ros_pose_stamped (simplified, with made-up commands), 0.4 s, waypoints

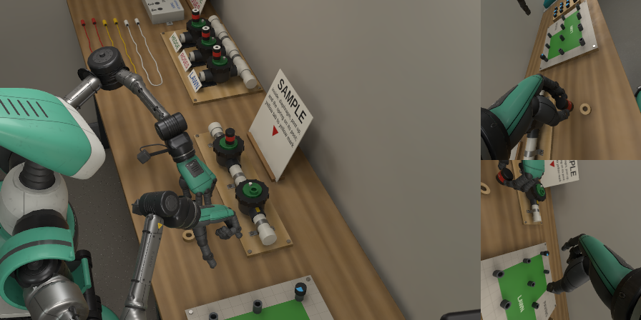R 469 -250 247, 32 -39 -87, 77 64 0, 56, tips 15 -2 124, 15 95 125, 6 43 74, -10 40 66, -21 39 59. L 457 -3 117, -1 1 -100, -46 89 1, 20, tips 15 -27 124, 25 -62 126, 6 -62 125, -10 -40 59, -21 -40 53. Base. Camera 230 -1069 1317, 22 69 -69, 96 -28 3
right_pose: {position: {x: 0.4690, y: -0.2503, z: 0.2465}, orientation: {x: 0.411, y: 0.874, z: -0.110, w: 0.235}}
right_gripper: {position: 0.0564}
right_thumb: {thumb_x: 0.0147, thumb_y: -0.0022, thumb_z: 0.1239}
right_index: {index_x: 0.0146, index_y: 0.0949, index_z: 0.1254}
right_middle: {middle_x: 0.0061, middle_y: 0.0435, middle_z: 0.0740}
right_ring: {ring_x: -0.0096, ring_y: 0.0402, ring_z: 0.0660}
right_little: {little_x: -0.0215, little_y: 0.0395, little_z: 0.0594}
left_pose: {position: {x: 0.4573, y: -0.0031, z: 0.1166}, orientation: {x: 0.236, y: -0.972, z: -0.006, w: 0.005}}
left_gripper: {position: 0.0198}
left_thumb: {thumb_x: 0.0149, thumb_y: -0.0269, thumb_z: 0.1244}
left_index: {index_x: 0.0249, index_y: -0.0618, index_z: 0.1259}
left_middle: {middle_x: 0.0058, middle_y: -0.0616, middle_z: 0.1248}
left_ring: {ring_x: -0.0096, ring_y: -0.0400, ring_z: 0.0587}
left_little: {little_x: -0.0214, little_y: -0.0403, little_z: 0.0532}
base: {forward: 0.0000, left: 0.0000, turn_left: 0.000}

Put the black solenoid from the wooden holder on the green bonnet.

right_pose: {position: {x: 0.4685, y: -0.2509, z: 0.2459}, orientation: {x: 0.411, y: 0.874, z: -0.110, w: 0.235}}
right_gripper: {position: 0.0561}
right_thumb: {thumb_x: 0.0148, thumb_y: -0.0023, thumb_z: 0.1239}
right_index: {index_x: 0.0147, index_y: 0.0951, index_z: 0.1254}
right_middle: {middle_x: 0.0062, middle_y: 0.0437, middle_z: 0.0734}
right_ring: {ring_x: -0.0096, ring_y: 0.0402, ring_z: 0.0661}
right_little: {little_x: -0.0212, little_y: 0.0394, little_z: 0.0587}
left_pose: {position: {x: 0.4889, y: -0.0019, z: 0.1466}, orientation: {x: 0.390, y: -0.921, z: -0.006, w: 0.003}}
left_gripper: {position: 0.0059}
left_thumb: {thumb_x: 0.0178, thumb_y: -0.0486, thumb_z: 0.1174}
left_index: {index_x: 0.0223, index_y: -0.0492, index_z: 0.1218}
left_middle: {middle_x: 0.0054, middle_y: -0.0520, middle_z: 0.1208}
left_ring: {ring_x: -0.0105, ring_y: -0.0417, ring_z: 0.0567}
left_little: {little_x: -0.0216, little_y: -0.0419, little_z: 0.0510}
base: {forward: 0.0000, left: 0.0003, turn_left: 0.000}
